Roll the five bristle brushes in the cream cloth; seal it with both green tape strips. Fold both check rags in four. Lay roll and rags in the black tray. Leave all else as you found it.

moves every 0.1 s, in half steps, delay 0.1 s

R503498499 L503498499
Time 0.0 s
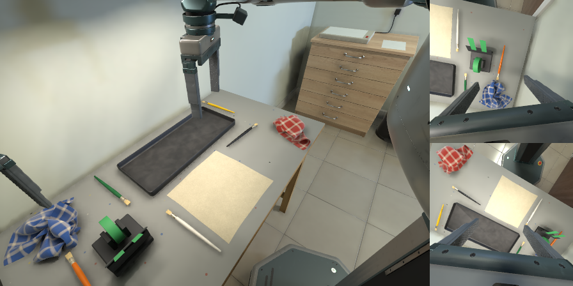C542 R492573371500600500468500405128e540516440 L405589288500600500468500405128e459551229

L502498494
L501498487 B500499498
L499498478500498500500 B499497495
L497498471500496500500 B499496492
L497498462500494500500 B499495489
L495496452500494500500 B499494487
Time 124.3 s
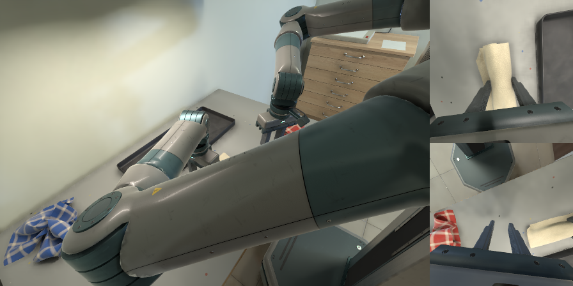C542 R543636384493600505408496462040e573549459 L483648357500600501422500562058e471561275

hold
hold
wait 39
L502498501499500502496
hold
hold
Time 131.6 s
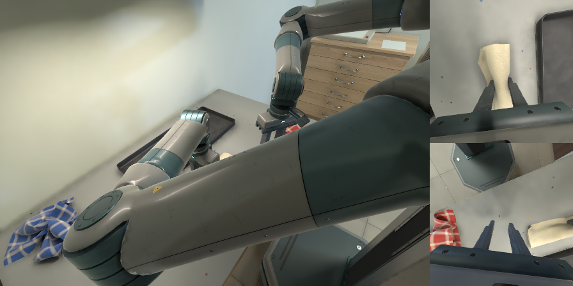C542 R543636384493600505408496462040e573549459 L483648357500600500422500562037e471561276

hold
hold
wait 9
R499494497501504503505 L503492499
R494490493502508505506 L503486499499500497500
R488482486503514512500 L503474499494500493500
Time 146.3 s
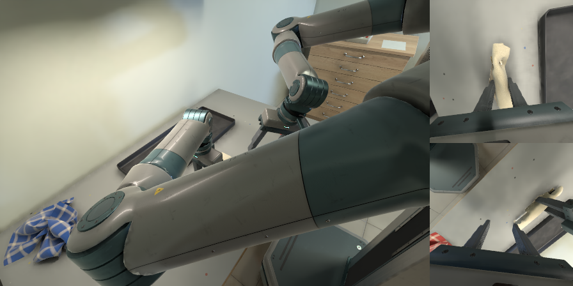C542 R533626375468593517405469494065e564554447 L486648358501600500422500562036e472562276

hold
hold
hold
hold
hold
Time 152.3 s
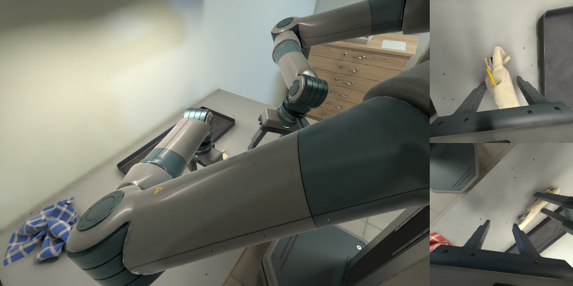C542 R533626375468593517405469494065e564554447 L486647358500600500422500562091e472562276

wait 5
L504486500
L504474500
L502456501
L502446501
L502438501
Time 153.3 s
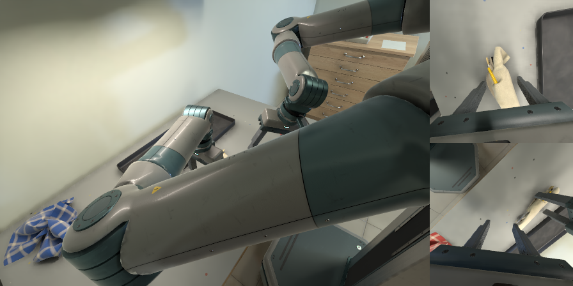C542 R533626375468593517405469494065e564554447 L486644358500600500422500562091e471560276

L504438500
L503446499
L503458499e491474505
L503474499
hold
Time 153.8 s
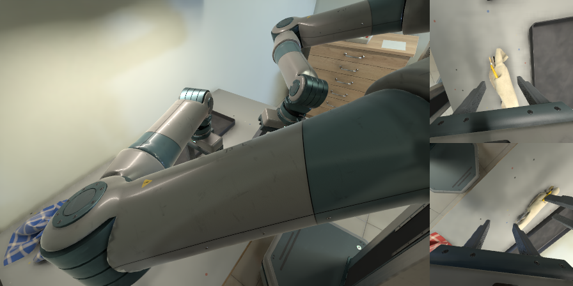C542 R533626375468593517405469494065e564554447 L486632358500600500422500562091e469555275

hold
hold
R495498507498504499503 L498498495500500500503
R487498514496510498490 L493500491500500500493
R471500527493518497500 L485500480
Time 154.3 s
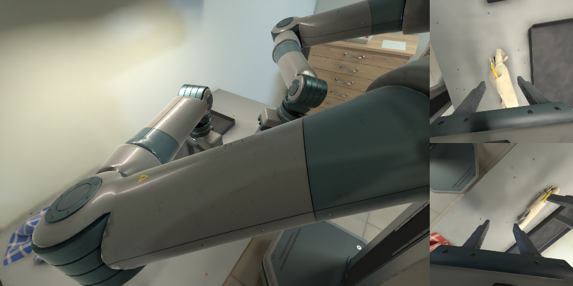C542 R532626375469593517405469495068e564554447 L485630358500600500422500562094e469553275

R460502537490526493484 L478502471500500500492
R447504547489532491500 L472502464
R443506552485534489493 L470504459500500500495
R440508553485534489500 L470504459
R442512553484532487494 L468504458500500500494
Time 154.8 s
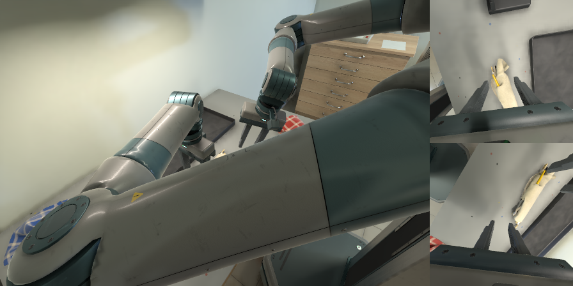C542 R522627384478596515404476517039e567554451 L480631351500600500422500562073e469552268

R444516550483530484500 L467502460
R444520550481528483494 L467502460499500502495
R445524546481526483500 L469502461
R451524544483522484500 L473504462
R462520532486516487500 L479502469
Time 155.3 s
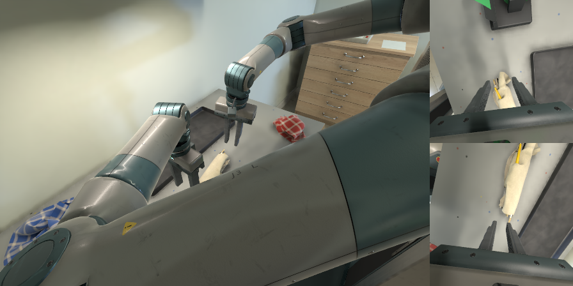C542 R509632394494600505409492540027e570554453 L473633342500600500422500562062e471550259

R475514522491512492500 L485500478
R486506512
R495502507498502499503 L498498495500500500503
R501498503 L502498501
R504498502499500502496 L502498501500500500497
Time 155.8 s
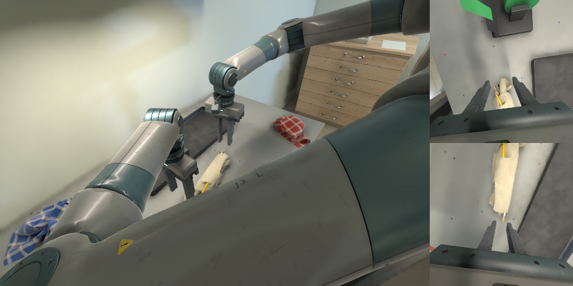C542 R504634398500600500411500546030e569556452 L470633338500600500422500562065e472549255

hold
hold
R503498499500500500506
hold
hold
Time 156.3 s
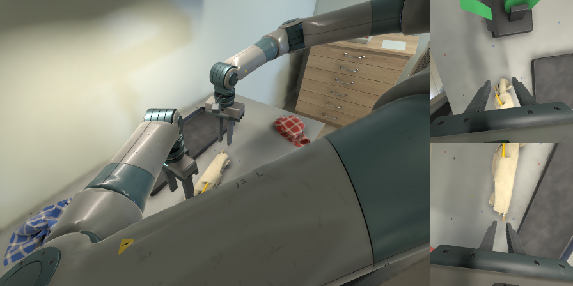C542 R504634398500600500411500546026e570556452 L470633338500600500422500562061e472549255

R502498501
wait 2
R500504500500502500503 L501504503500500500496
R500512500500504500496 L500512504500500500489
R497524501 L501524509
R497530501500506500493 L500532511500500500496
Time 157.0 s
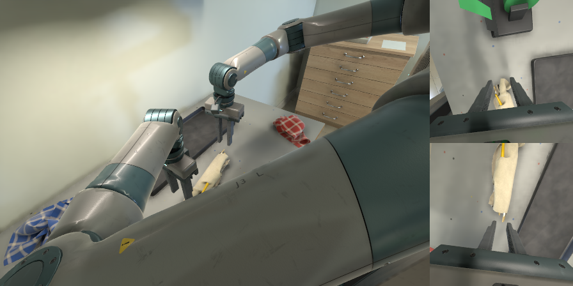C542 R504635398500600500412500547027e569556452 L470634338500600500422500562050e472549255

R496534500 L498536510
R496536498500506500500 L499538508500500500497
R498536499 L499538506
R500536500 L502538505
R501530503 L501532503
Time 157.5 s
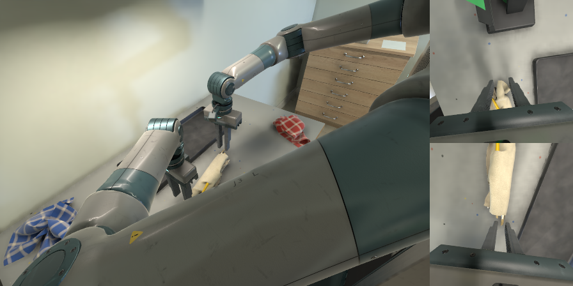C542 R502643398500600500414501550020e569561449 L469642340501600500422500562043e472553258

R502522501501500503503 L501524503
R502512501
R503504499500502500495
R502500501500502500500
L503498499
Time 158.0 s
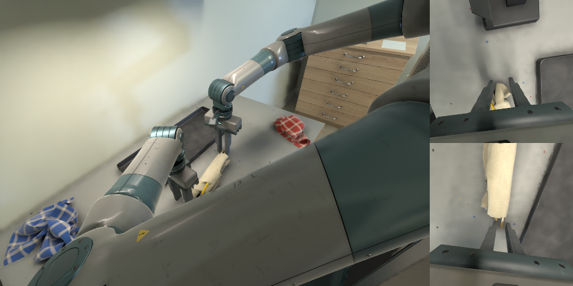C542 R502648398500600500414500551019e569563448 L469647341500600500422500562043e473556259

hold
hold
hold
R502498501500500500497 L504498502499500502493
hold
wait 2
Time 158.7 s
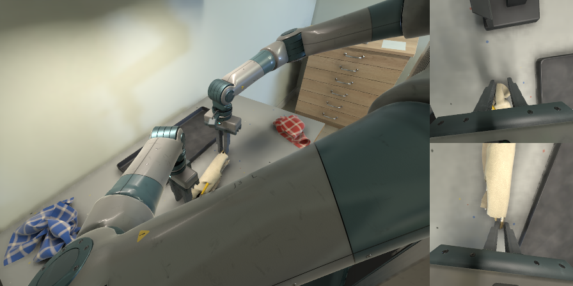C542 R502648398500600500414500551015e569563448 L469647341500600500422500562036e473556259

R504498500500500500496 L503498499500500500490
hold
R504498500500498500497 L503498497500500500490
hold
hold
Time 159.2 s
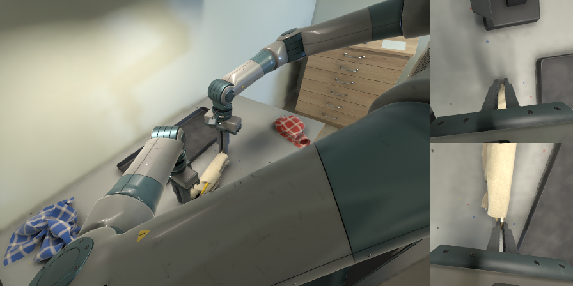C542 R502648398500600500414500551007e569563448 L469647340500600500422500562016e473556259

L504496500
R502498501499500502497 L504496500500500500492
hold
L503498499500500500503
hold
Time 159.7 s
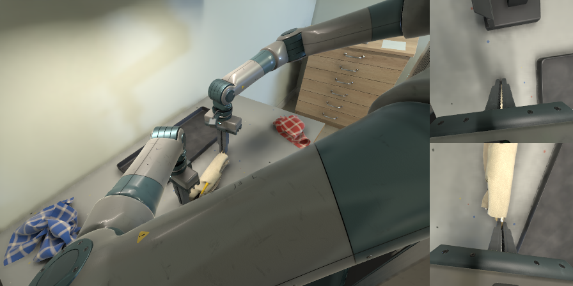C542 R502648398500600500414500550004e570563448 L469647340500600500422500562006e473556259

L503498499500500500495
R503498499500500500490 L504498500
hold
hold
hold
hold
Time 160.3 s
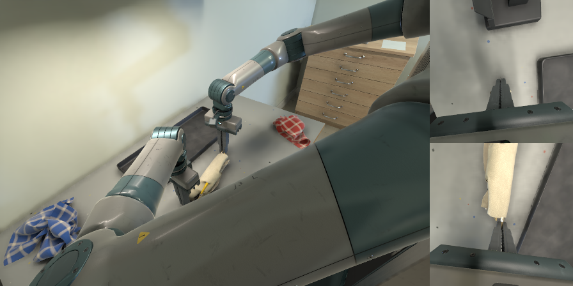C542 R502648398500600500414500551003e570563448 L469647340500600500422500562002e473556259

R502496501
hold
hold
hold
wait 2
R505498504
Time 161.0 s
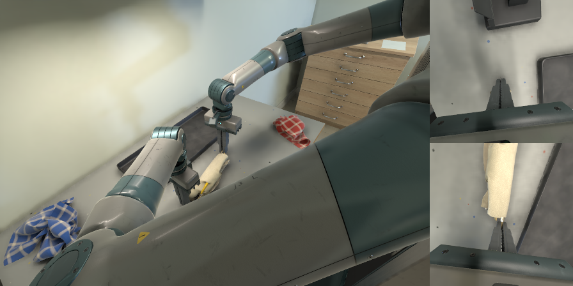C542 R502648398500600500414500550003e570563448 L469647340500600500422500562002e473556259

R506498507
R509498510
R509498510
R510498511
R510498511
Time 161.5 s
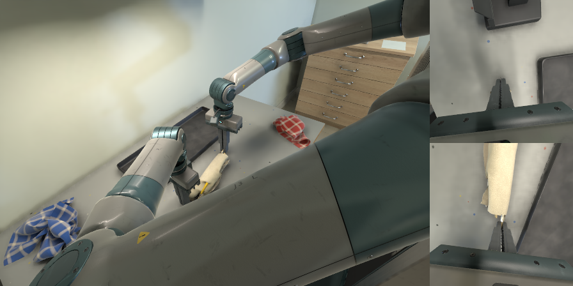C542 R503648400500600500414500550003e571563450 L469647340500600500422500562002e473556259

R510498513
R510498513
R510498513
R510498511
R510498511
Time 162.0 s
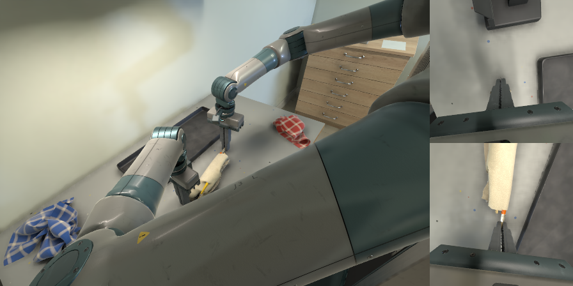C542 R505648403500600500414500550003e573563452 L469647340500600500422500562002e473556259

R510496513
R510496513
R510496513
R510498513
R510498513
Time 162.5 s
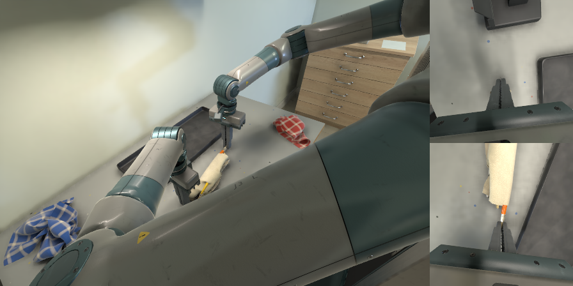C542 R506648405500600500414500550003e574562454 L469647340500600500422500562002e473556259

R510498511
R510498511
R510498511
R510498513
R510498513
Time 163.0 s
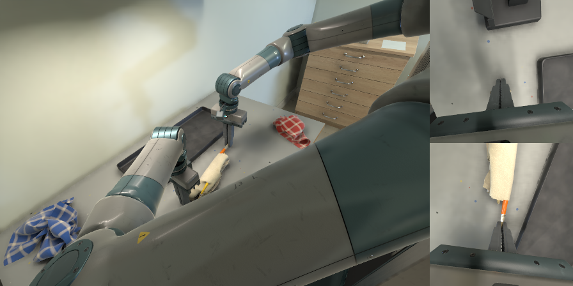C542 R508648408500600500414500550003e576562456 L469647340500600500422500562002e473556259

R508498512
R508498512
R510498513
R510496513
R510496511
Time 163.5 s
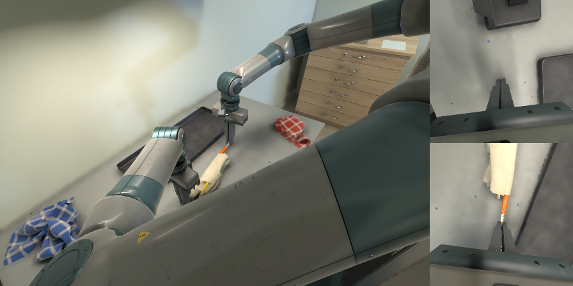C542 R509648411500600500414500550003e578562458 L469647340500600500422500562002e473556259

R510498511
R510498511
R510498513
R509498510
R509498510
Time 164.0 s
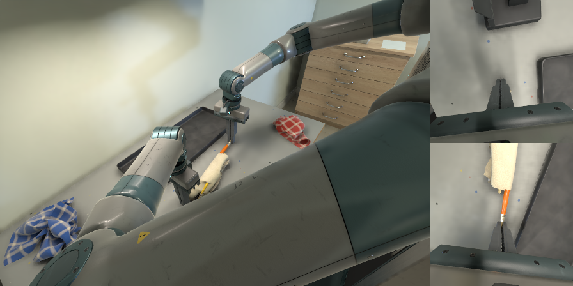C542 R511647413500600500414500550003e580561460 L469647340500600500422500562002e473556259

hold
R505498504
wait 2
R508498508
R514498519
R525498537500502500500
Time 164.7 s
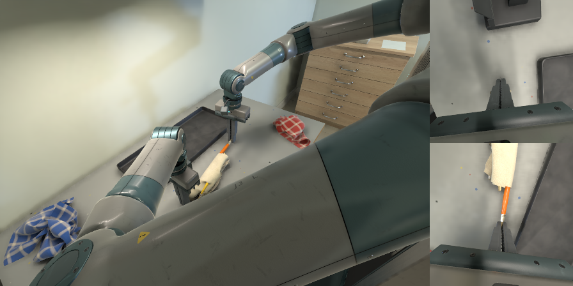C542 R512647415500600500414500550003e581561461 L469647340500600500422500562002e473556259

R534498552
R542496564
R546496570
R547498573500502500500
R547498573
